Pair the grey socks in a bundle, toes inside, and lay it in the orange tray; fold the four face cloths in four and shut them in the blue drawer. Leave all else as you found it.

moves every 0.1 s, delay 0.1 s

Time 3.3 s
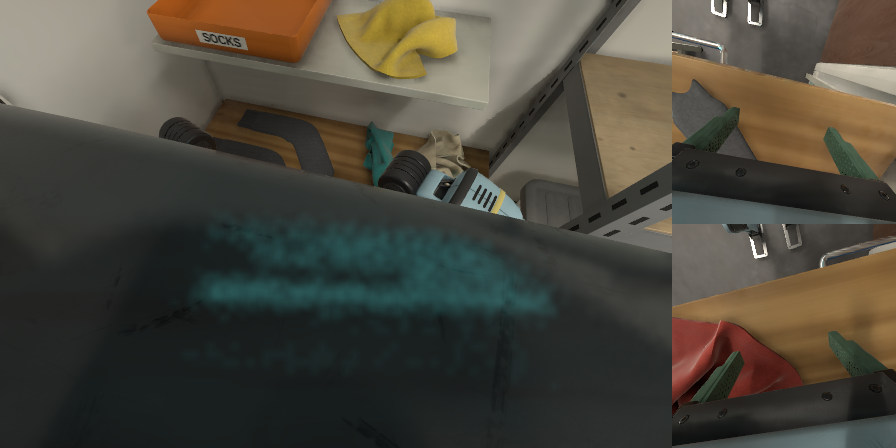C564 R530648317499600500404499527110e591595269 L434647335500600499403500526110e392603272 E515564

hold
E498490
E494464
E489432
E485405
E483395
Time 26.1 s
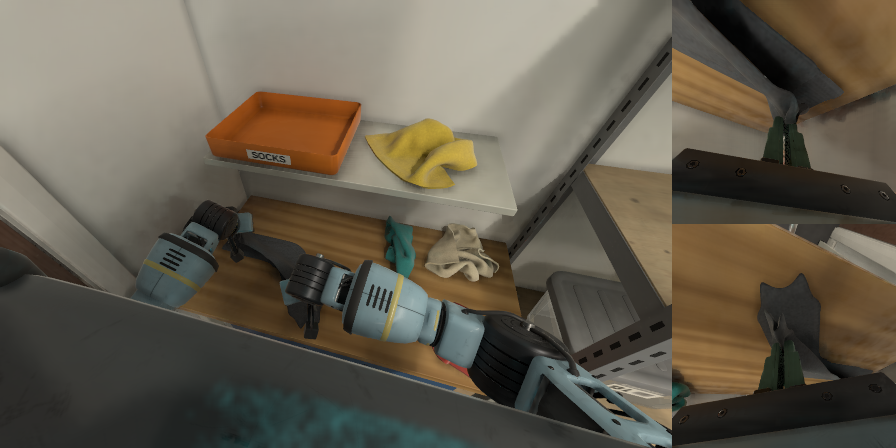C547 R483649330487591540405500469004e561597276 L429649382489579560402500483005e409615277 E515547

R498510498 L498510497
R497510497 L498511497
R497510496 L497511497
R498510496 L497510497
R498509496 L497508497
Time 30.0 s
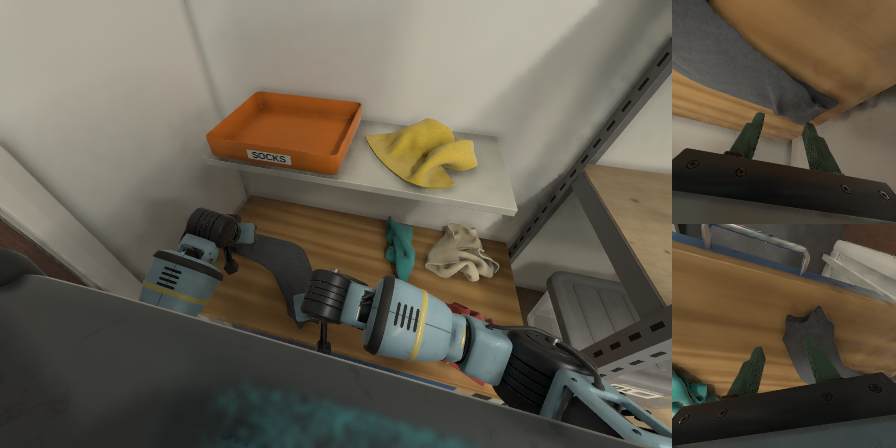C547 R495648318491594534402498480052e574601271 L438646369499583555400496504050e416621268 E515547

R533500486494508499500 L521497476495514503500
R533500486495507499500 L521497476494513502500
R532500487495507500500 L521498476494513502500
R531500489494507500500 L521499476495514502500
R527499491495507499500 L520500478495514502500
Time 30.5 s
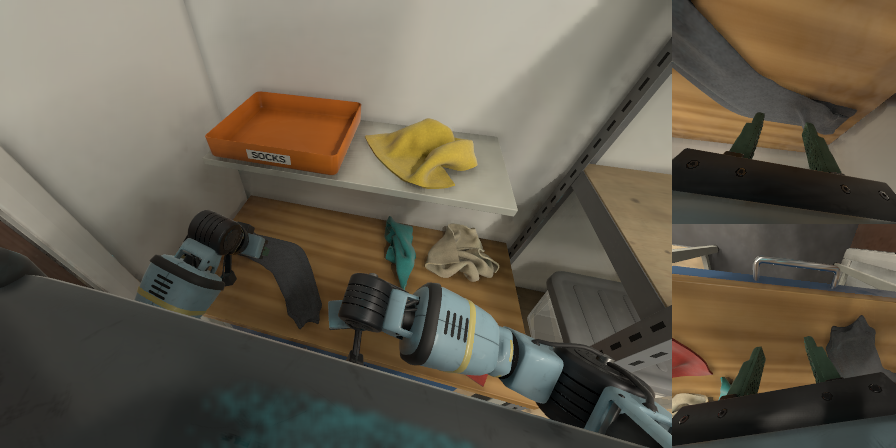C547 R513648310496597525400498494052e588602266 L449644356508589545405493530050e413621265 E515547

R525499492496506499500 L519500479496514503500e501500498
R523499493498505500500 L519501480497514503500
R522499494499505500500 L520502480497514502500
R521499495499505499500 L519503481497514502500
R521498496499505499500e516496494 L518502481498514502500
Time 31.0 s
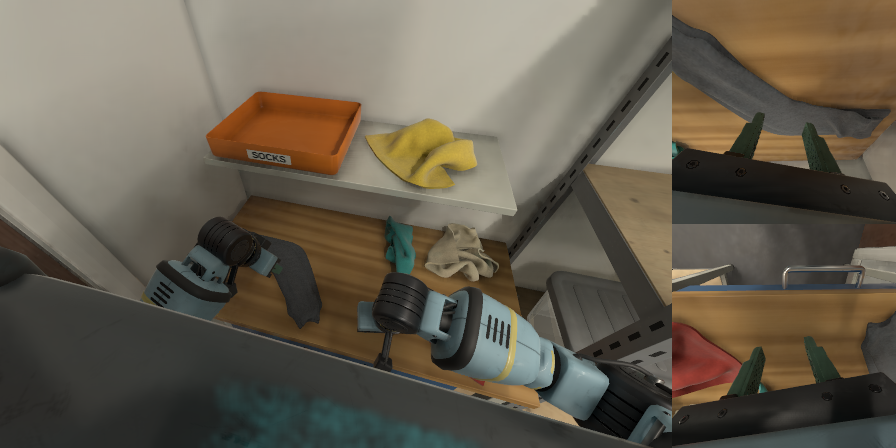C547 R527647306499598520400498505052e597602261 L460645344515592536417491555050e412621264 E515547

R521499496499505500500 L518503481498514503500
R520499497499504500500 L518504481498514503500
R519499497499504500500 L518504481498515502500
R518499497499505500500 L518505481497515502500
R518499499500505499500 L518505481497514503500
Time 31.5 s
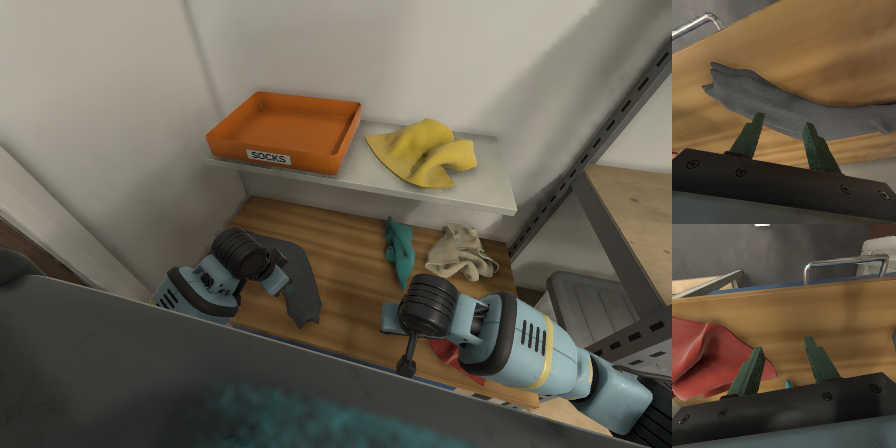C547 R538646304501598519401499514052e605600256 L470647334519594528436490576050e411620264 E515547

R518498500500504499500 L518506482498514503500
R517498500499504500500 L519507482498514502500
R516499500499505500500 L518507482498514502500
R513499501499504500500 L516507484498513502500
R511499502499503499500 L513506487498511502500
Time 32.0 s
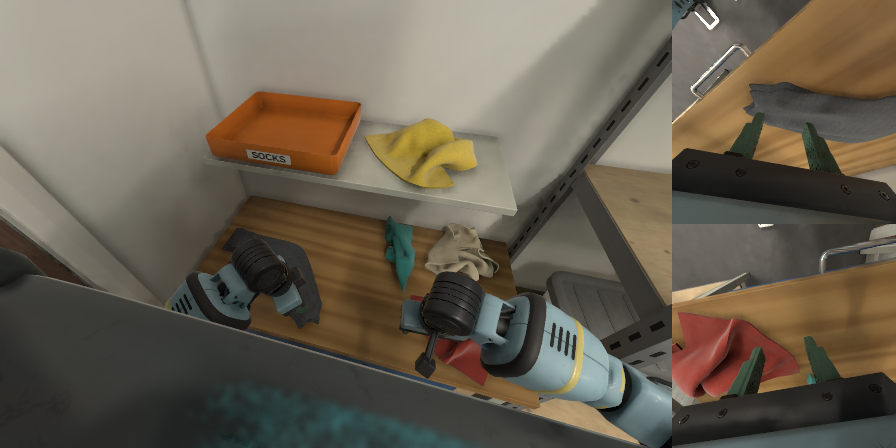C547 R547645304503598517403499523052e610599253 L480650324521596519459491591050e413621266 E515547

R508499502500503499500 L509505490498507501500
R505499501 L506503494499504501500
L503502497500503501500
L501500500500501500500
hold
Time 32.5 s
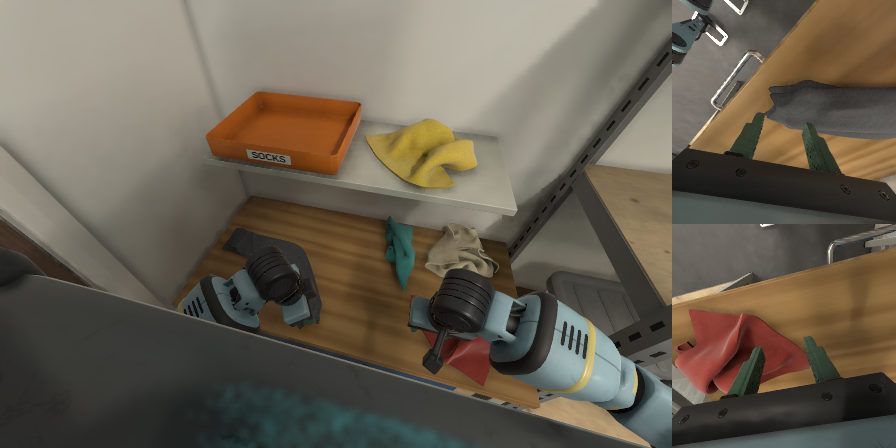C547 R550645305505598517403500526052e611598252 L484652320520597515469492595050e415621267 E515547

L499500500
hold
L500502500
L500503500
L500505500
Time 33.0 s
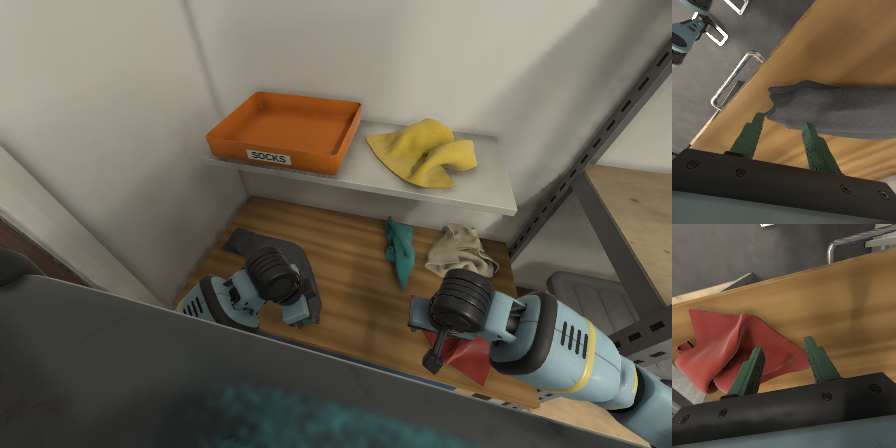C547 R550645305505598517403500526052e611598252 L484653320521597515469492595050e414621267 E515547

L500506501
L500507501
L500508500
L500509500
L500508501
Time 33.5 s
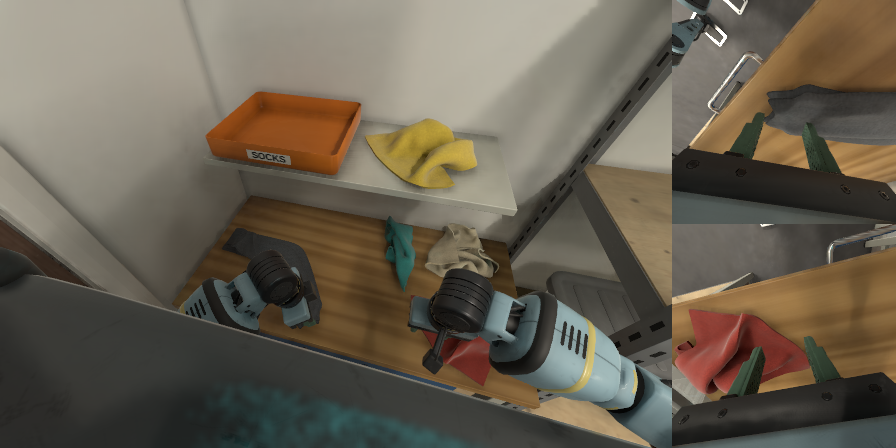C547 R550645305505598517403500526052e611598252 L484657320521597515469492595050e414621266 E515547

L500507500
L500506500
L500504500
L500503500
hold
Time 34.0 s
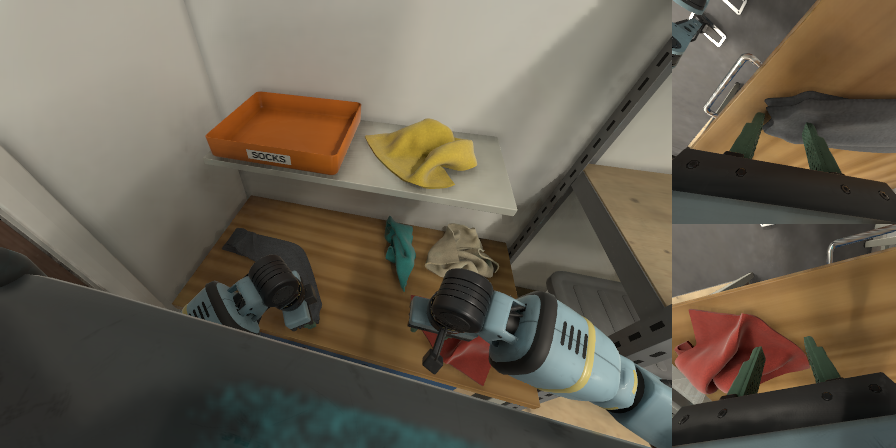C547 R550645305505598517403500526052e611598252 L484659321521597515469492595050e414621265 E515547

hold
L500502501501500500497
L499502503
L498502505501500501497
L498502506
L498502505502500501497
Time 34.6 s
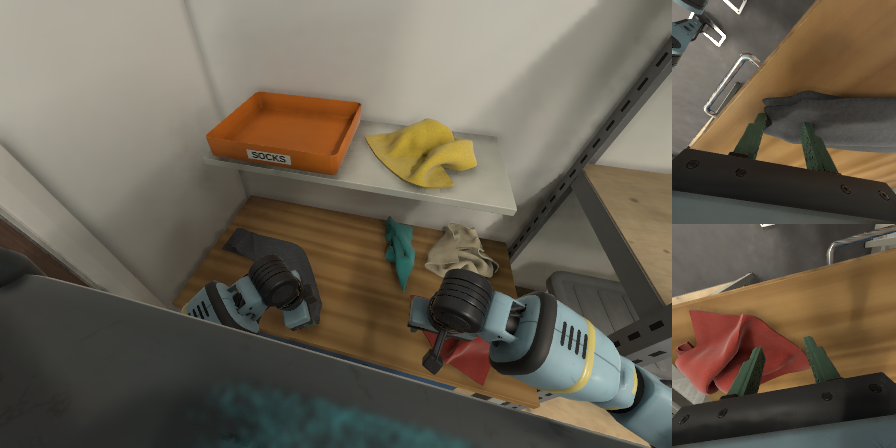C547 R550645305505598517403500526052e611598252 L484659321521597514469492595045e414621266 E515547

R500500501 L498502506
L498502506502500501497
L497502507503499501500
L498502506503499501497
L498502506
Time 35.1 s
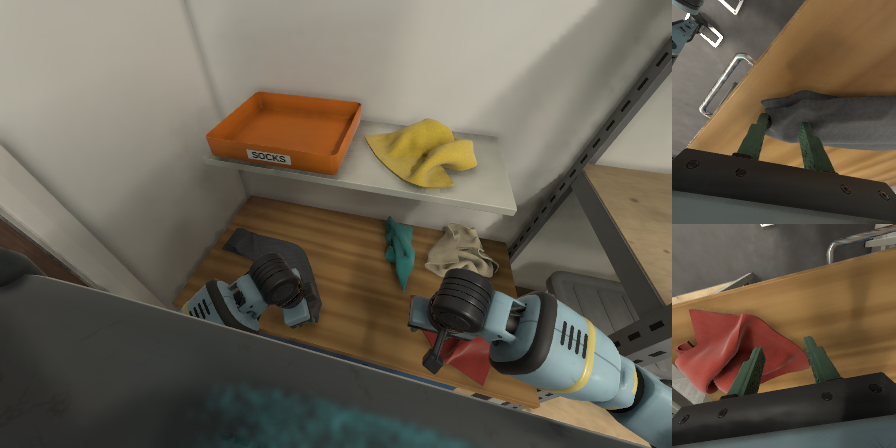C547 R550645305505598517403500526052e611598252 L483659323520597517469490595038e414621266 E515547

L498502506502500500497
L498502507
L498502507502500501497
L498502507
L498502505502499501497
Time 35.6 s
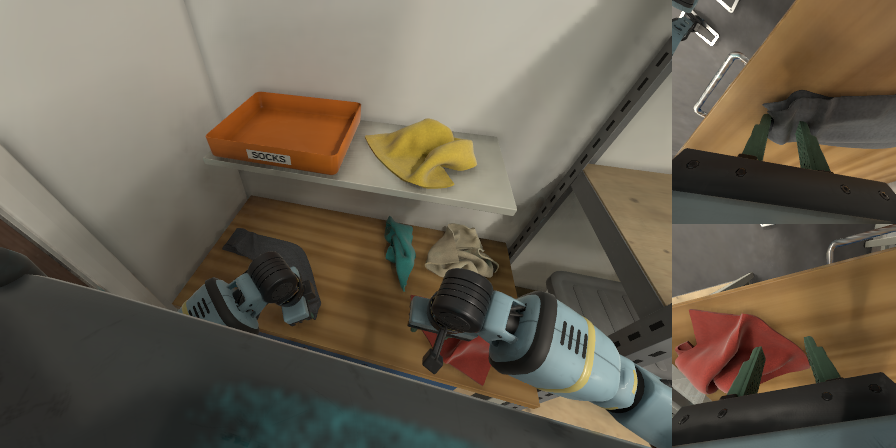C547 R550645305505598517403500526052e611598253 L483659324520596518470489595033e414621267 E515547

hold
L500502502501500500497
hold
L500501502501500500497
hold
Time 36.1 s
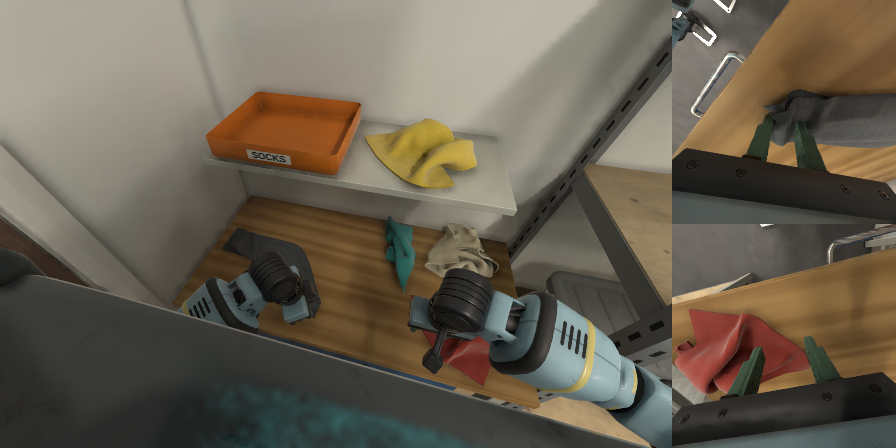C547 R550645305505598517403500526052e611598252 L482659325519596519470488594025e414621267 E515547

L500501502501500500497
hold
L500501500500500500497
hold
L501501500500500500496
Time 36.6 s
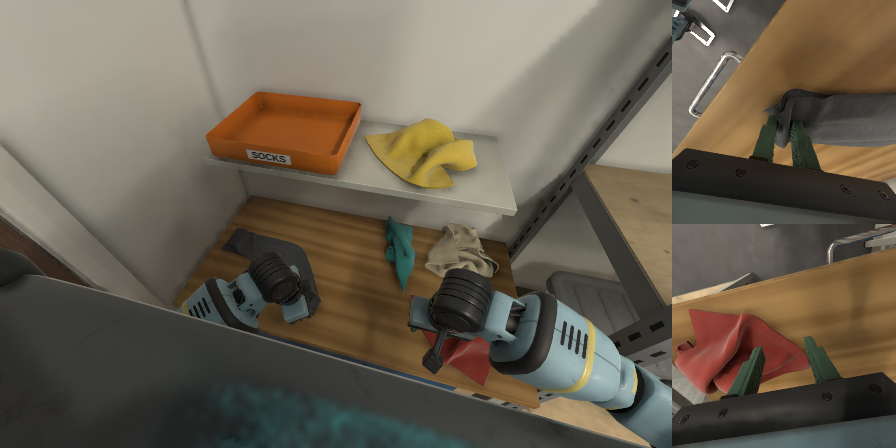C547 R550645305505598517403500526052e611598252 L482659325519596519470487594019e413620267 E515547

hold
L501501499500500500496
hold
L500501499500500500497
hold
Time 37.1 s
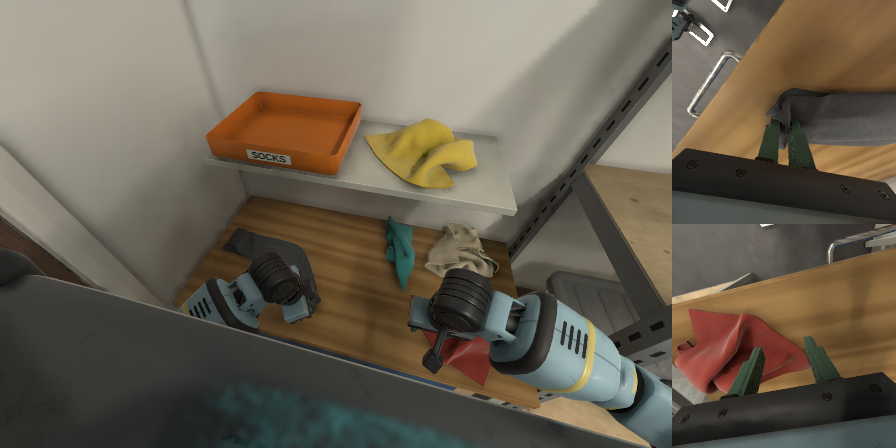C547 R550645305505598517403500526052e611598252 L482659325519596520470486594008e413620267 E515547

L501502499499500500497
L500501499
L500499499
L500496500499500500500
L499491501498500500500
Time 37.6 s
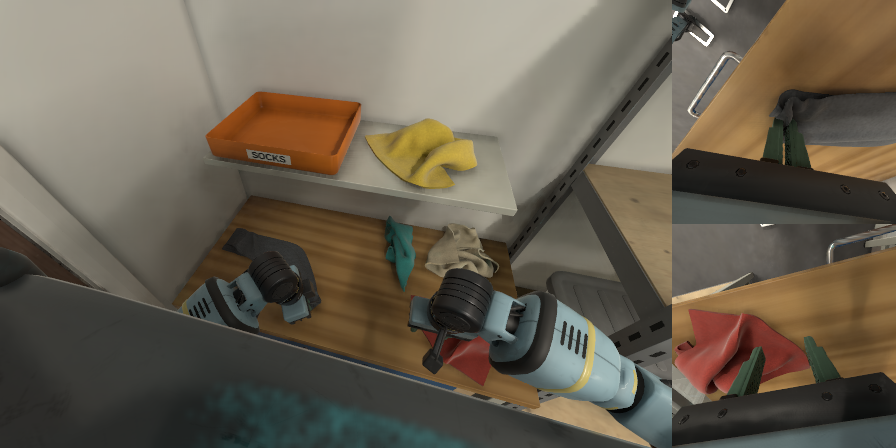C547 R550645305505598517403500526052e611598252 L482659325519596519470487594005e413620267 E515547

L498488502498500501500
L497487503498499501500
L497486505498499501500
L497486507497500501500
L496487509497500500500
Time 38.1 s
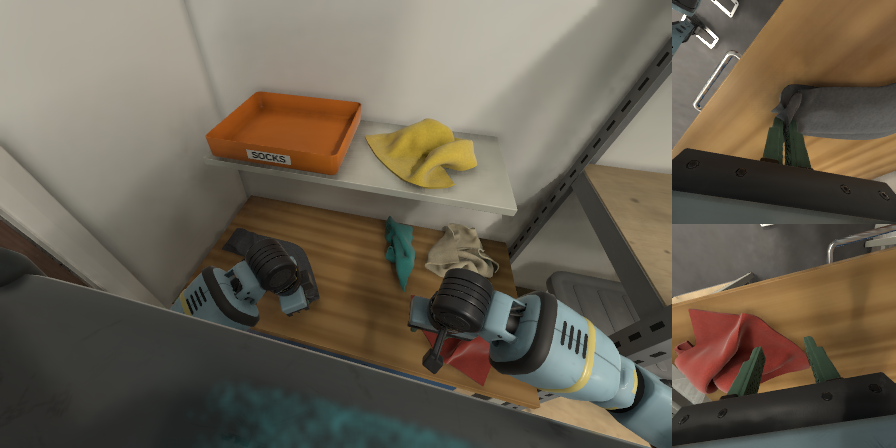C547 R550645305505598517403500526052e611598252 L481652327517597516469490595005e414619272 E515547

L496489511497500499500
L496491513497500499500
L496495514497500499500e505498509
L496498513497500498500
L496500514496500498500
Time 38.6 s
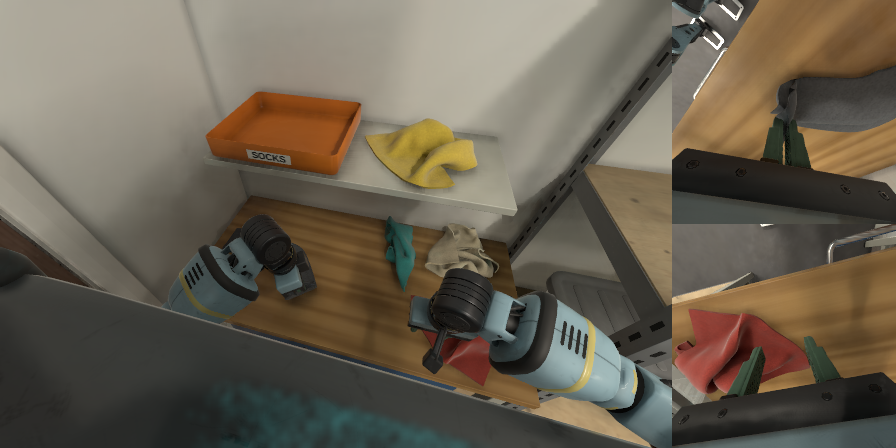C547 R550645305505598517403500526052e611598252 L479647334519598510469496595005e416617277 E515547

L495500515496500498500
L495501515496500498500
L495502514496500498500
L496503514496500498500
L496505513495500497500
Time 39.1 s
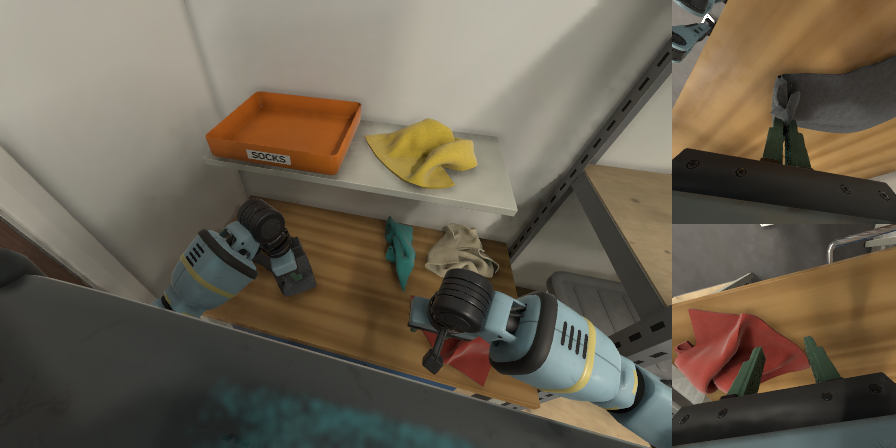C547 R550645305505598517403500526052e611598252 L476648342523597502469505595005e417615283 E515547

L496507512495500497500
L496509511494500497500
L497509511494500497500
L497510510493500498500
L497509509493500498500
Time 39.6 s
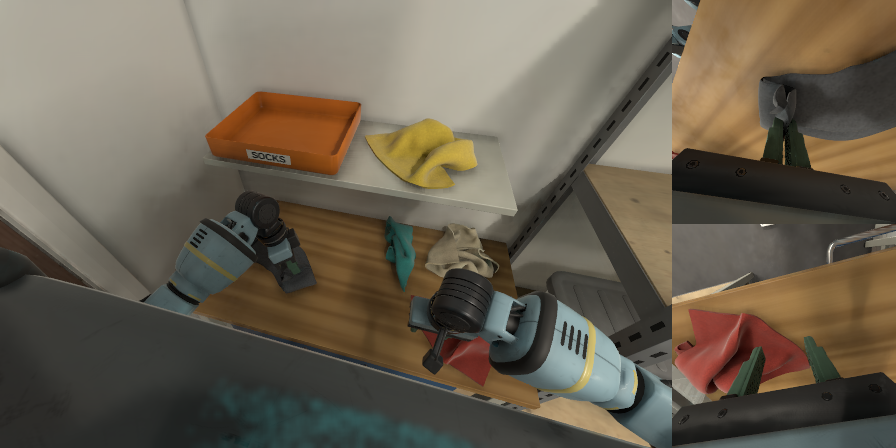C547 R550645305505598517403500526052e611598252 L474652348528595492470517594005e420612288 E515547

L498508506493499498500
L499506504495499498500
L499504503497500499500
hold
L500501500499500500500
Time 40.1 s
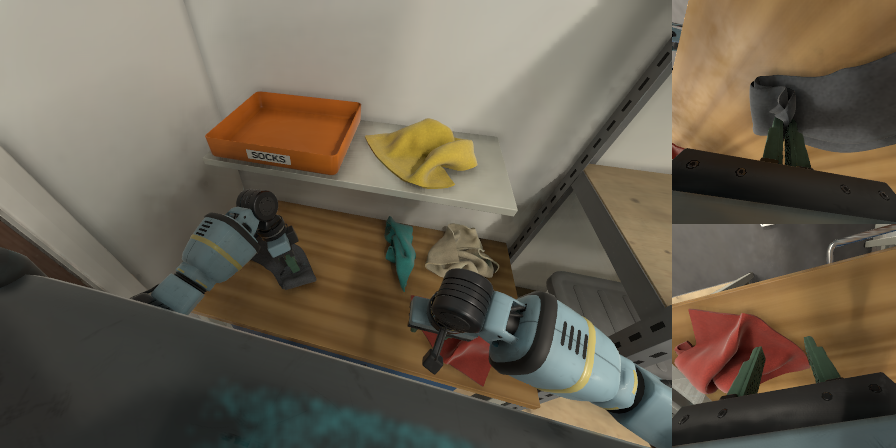C547 R550645305505598517403500526052e611598252 L473655351531593483470527591005e423611292 E515547

hold
hold
L499500502501500500525
L498500504502500501500
L497500507503500501500
